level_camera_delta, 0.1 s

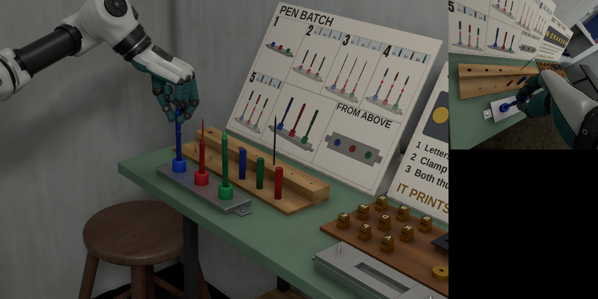R -85 454 1192, 6 100 0, 99 -6 -8, 0, tips 14 38 124, 23 52 125, 6 54 125, -10 42 59, -21 41 54. Base. Camera 579, 0 40 92, 100 0 0

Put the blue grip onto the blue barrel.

R501502501499561500499t500505499i499498499m500497498r500500500l500500500 B500500500
